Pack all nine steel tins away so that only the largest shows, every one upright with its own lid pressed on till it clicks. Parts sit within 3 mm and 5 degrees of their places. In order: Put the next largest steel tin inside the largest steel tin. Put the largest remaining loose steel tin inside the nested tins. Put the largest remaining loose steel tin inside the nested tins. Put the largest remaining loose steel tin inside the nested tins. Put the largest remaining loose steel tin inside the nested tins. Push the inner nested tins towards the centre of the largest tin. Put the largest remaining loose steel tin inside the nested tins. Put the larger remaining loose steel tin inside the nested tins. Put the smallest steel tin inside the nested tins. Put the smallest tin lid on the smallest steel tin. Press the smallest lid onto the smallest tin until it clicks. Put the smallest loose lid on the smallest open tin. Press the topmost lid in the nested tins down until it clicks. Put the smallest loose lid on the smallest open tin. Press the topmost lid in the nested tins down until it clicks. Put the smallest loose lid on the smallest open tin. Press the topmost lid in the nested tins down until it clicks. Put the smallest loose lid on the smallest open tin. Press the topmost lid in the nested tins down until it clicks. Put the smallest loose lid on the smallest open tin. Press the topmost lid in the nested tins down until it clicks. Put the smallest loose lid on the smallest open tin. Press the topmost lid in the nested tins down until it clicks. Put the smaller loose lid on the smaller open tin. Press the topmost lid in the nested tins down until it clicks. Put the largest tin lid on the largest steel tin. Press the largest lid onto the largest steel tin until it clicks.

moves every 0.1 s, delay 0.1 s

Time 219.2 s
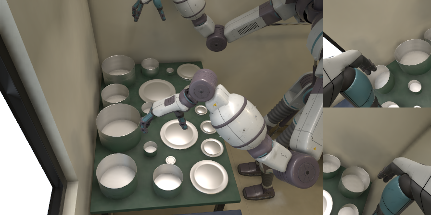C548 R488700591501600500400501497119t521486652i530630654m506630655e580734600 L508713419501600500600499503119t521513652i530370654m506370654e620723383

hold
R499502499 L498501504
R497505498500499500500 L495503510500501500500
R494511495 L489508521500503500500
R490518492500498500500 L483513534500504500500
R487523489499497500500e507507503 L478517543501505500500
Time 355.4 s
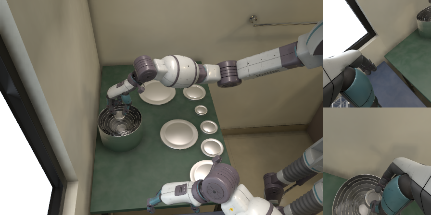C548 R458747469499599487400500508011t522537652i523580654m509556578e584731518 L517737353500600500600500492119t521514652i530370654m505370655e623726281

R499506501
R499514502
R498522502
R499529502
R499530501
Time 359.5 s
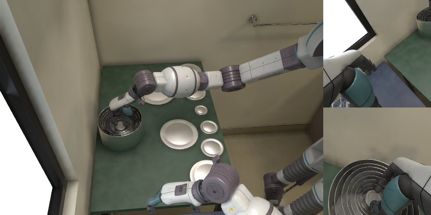C548 R457768470499599486400500508011t522537653i523581654m509556579e589737517 L517737353500600500600500492119t521514652i530370654m505370655e623726281

Rt500500499i500500499m500499501
Rt500501500i500499500m500499502
Rt500503500i500497500
Rt501507499i501493499
Rt501506499i501494499m500500499
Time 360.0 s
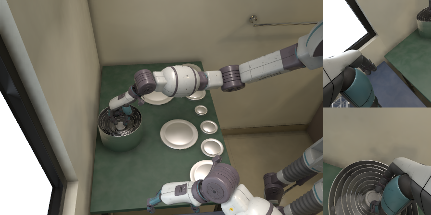C548 R457767470499599486400500508011t522537652i523581654m509555580e588737517 L517737353500600500600500492119t521514652i530370654m505370655e623726281

R500496497504500500500t500504499i500496499
R500494494508500499500t499494501i499505501m500499513
R499495493511500499500m500499513
R500502494511500499500
R500505496508500499500
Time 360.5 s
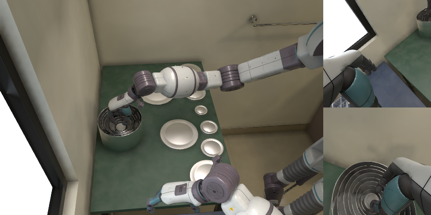C548 R457765469499600495400500509010t522537652i523580654m509554590e586735515 L517737353500600500600500492119t521514652i530370654m505370655e623726281

R500506499
R500504502
R500502503
R500500503
R500500502499500501500
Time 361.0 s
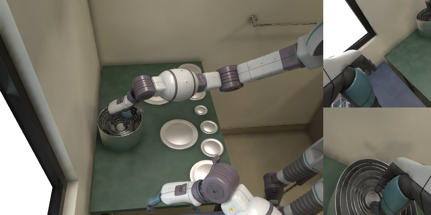C548 R457767469500600502400500509012t521535653i523581654m509554593e585735514 L517737353500600500600500492119t521514652i530370654m505370655e623726281

R501502503493500501500
R501503505488500501500
R500503506487500501500
R500503504490500501500
hold
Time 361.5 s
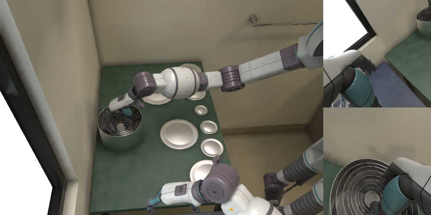C548 R457768470499599489400500508012t521535653i523581654m509554593e588737516 L517737353500600500600500492119t521514652i530370654m505370655e623726281

R500501499498500500500
Rt500502500i500499500
Rt501506499i501495499m500500497
Rt500499501i500501501m500500501
Rm500500501
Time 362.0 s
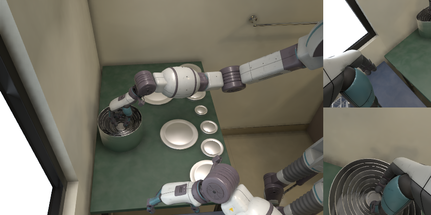C548 R457769470499599484400500508009t522537653i523580654m509554592e589738516 L517737353500600500600500492119t521514652i530370654m505370655e623726281

Rt499495501i499504501
Rt500497500
R500499500t500497500i499503500
Rt500497500
R500498500
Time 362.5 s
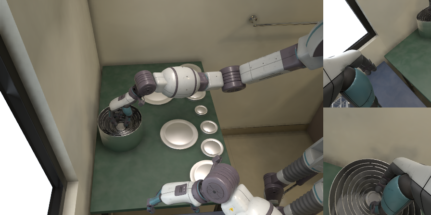C548 R457769470499599484400500508014t521534653i523582655m509554593e589738516 L517737353500600500600500492119t521514652i530370654m505370655e623726281

R500498500
R500497500t500498500i500502500
R500497500t500499500i500500499
R500497500t500501500i500499500
R500498500t500501500
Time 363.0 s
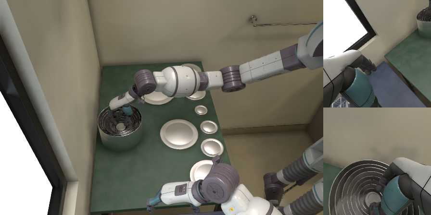C548 R457767470499599484400500508017t521532653i523584654m509554593e589737516 L517737353500600500600500492119t521514652i530370654m505370655e623726281

hold
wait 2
R500500500501500500500t500503500i500496500
R501501500502500500500t500505500i501494500
R501501500502500500500i501494500
R501501500502500500500t500504500i501495500
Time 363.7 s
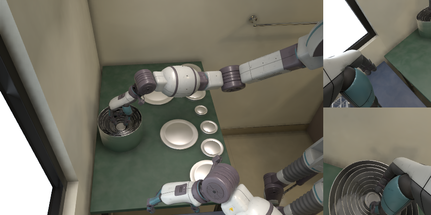C548 R457767470499599485400500508011t521535653i523580655m509554593e589737516 L517737353500600500600500492119t521514652i530370654m505370655e623726281

Rt500504500i500497500
R500500500t500502499i500496499
Rt501510497i502489496m500500497
Rt500501500i500501500m499500500
R500501500t500503500i500498500m500500499
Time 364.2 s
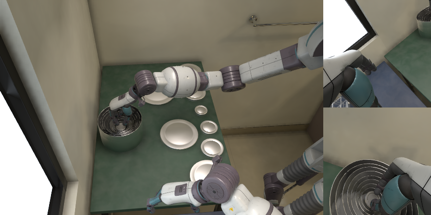C548 R457767470499599487400500508000t522542652i524571654m509554592e589737516 L517737353500600500600500492119t521514652i530370654m505370655e623726281

R500505500t500505499i500495499m500500496
R500509500t499498501i499503501m500500501
R500512500
R500513501i499505501e502501502
R501519501t500495501i499506501
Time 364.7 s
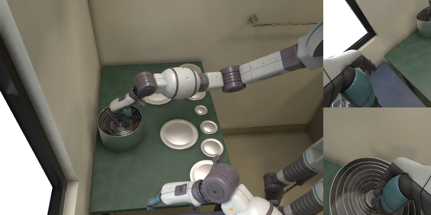C548 R457769470498599487400499508000t521545652i524571654m508554592e589738516 L517737353500600500600500492119t521514652i530370654m505370655e623726281

R501526502
R501526501t500494502i499507502
R500524501t500494502i499507502
R500517501i499508502
R500508501t500492502
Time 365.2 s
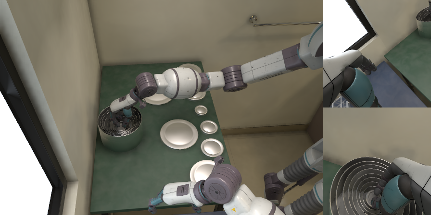C548 R457770470497599486400498508000t522545652i524572654m508554593e589737516 L518737352500600500600500492119t521514652i530370654m505370655e624726281

R499499500t499491502i498509502
R499491500t499490503
R500491500t499490503i498509502
R500493500t500497501i500501501
Rt501503499i501496499
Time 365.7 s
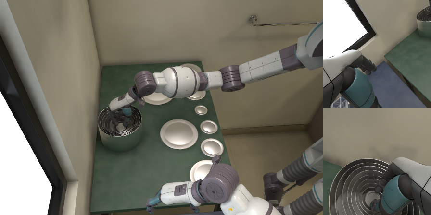C548 R457768470499599487400500508010t521536654i523580656m508554593e589737517 L516737353500600500600500492119t521514652i530370654m505370655e623727281

Rt501505499i501495499
Rt500504499i500496499
Li499500500m500508500
Ri500499500 Li496500500m500536493
Li493500499m501565468
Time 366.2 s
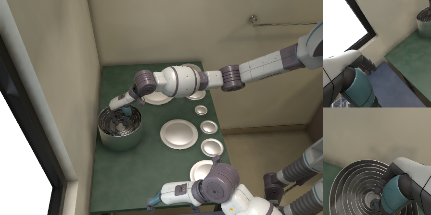C548 R457767470499599487400500508004t521540653i524576655m508554593e589737517 L517737353500600500600500492119t521514652i530370654m506372655e623726281

Li493500499m503560447
Lm505534453
hold
Lm500503491
Lm500501494
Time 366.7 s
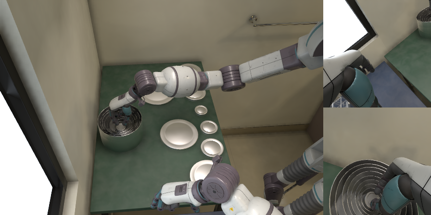C548 R457767470499599487400500508004t521541653i524575655m508554593e589737517 L517737353500600500600500492086t521514652i522371653m509445599e623726281

hold
hold
hold
hold
R501494500 L500501500t500498501i500509502
R501486500499499499500 Lt500495501i500512502
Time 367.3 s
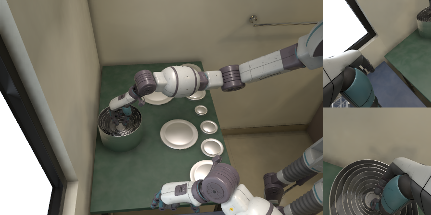C548 R457767470499599487400500508004t521541653i524575655m508554593e589737517 L517737353500600500600500492085t521514652i521371653m509446593e623726281

R501472500 Lt500492501i500514501
R502463501 L500501502t500490501i500511500
R509463505501500500500 L501505511500502499500t500488501i500510500
R517469511 L501510522501504499500i500510500
R528479518502500499500 L502515536501506499500i500511500
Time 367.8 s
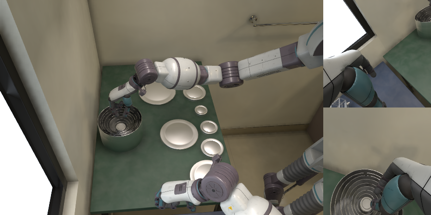C548 R460752471499599487400500508004t521541653i524575655m508554593e586733519 L517738355501600500600499490060t522499656i522392654m509446593e623727281

R536483524e521502530 L502518547502507499500t500498498i500505500
R540488526502500499500 L502520553502508499500t500495499i500505500
R541492527502500499500 L502520553502508499500t500492499
R541494526502500499500 L502520552502509500500t500491500i500502500
R541495526502500499500 L502521551502509500500t500495500
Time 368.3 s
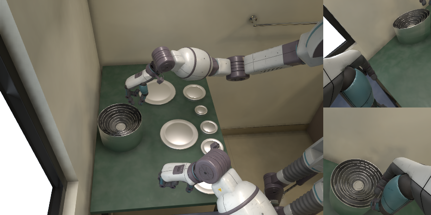C548 R478744484499600491400500508004t521541653i524575655m508554593e597735533 L518748380503600503597498477047t522491653i522401654m509446593e616736293

R541495526502500499500 L503521551502508499500t500494500
R541495526502500499500 L503521552502508499500
R540495527502499499500 L502520552502508500500i500503500
R541495526502499499500 L502521552503509500500t500491499i501510499m500500497
R541495526502500499500 L503521552503509500500t500499500i500501500m500500499
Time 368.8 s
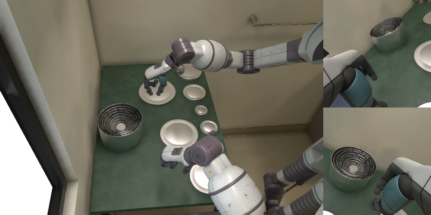C548 R499741497499600495400499508004t521541653i524575655m508554593e614736548 L519759406504600506593498463039t522484653i522403654m509446593e609746309

R541495526502500499500 L503521551502508499500i500496500
R540495527502500498500 L502520551502508500500m500500502
R540495527502500498500e538485530 L502520551503508500500t500501500m500500501
R538495525502500499500 L502520549503508500500
R535495522 L502518545503507500500
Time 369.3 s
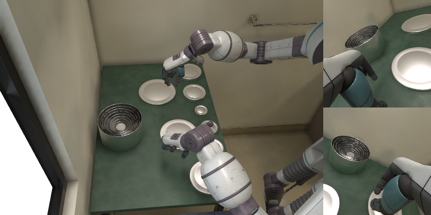C548 R519739511500600499400500508004t521541653i524575655m508554593e633732563 L520770433507599509586499449039t522483653i522402654m509446593e604752326

R527497516501500499500 L502513534502505500500
R517498511 L501509521501503500500
R508499505 L500504509
hold
L500500500
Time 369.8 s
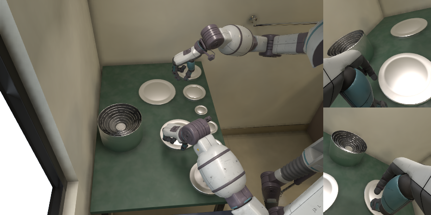C548 R529737517500600500400500508004t521541653i524575655m508554593e646726571 L520775446508599510583499444039t522483653i522402654m509446593e601755337

hold
hold
hold
B499499496
B495495484
B489489466
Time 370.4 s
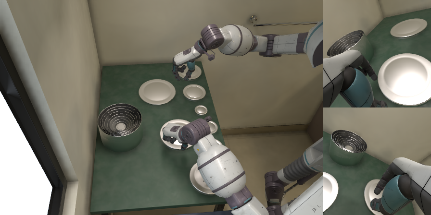C548 R530737518500600500400500508004t521541653i524575655m508554593e647726571 L521775447508599511582500443039t522483653i522402654m509446593e601755337

B484483449
B480480436
B478478430
B478478430
B480480436
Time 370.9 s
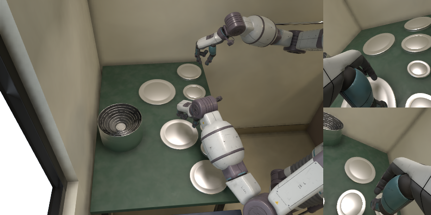C548 R563737553500600500404500528004t521541653i524575655m508554593e682726580 L539775485510599509569499428039t522483653i522402654m509446593e596755358

R499500498 B483484447
B488488462
B494494480
hold
hold
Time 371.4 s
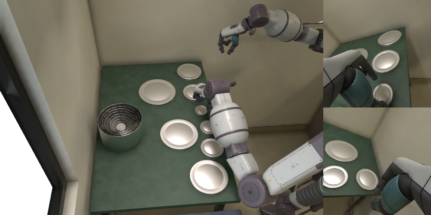C548 R590737573499600499409500542004t521541653i524575655m508554593e717726583 L557774510510599507558500419039t522483653i522402654m509446593e595755379

hold
hold
hold
hold
hold
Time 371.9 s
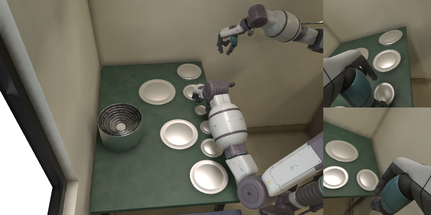C548 R589737573500600500409500541004t521541653i524575655m508554593e717726583 L556774509511599507558500419039t522483653i522402654m509446593e595755378

hold
L498502501500501500500
L498504503
L497509504500501500500
L497515504501501500500
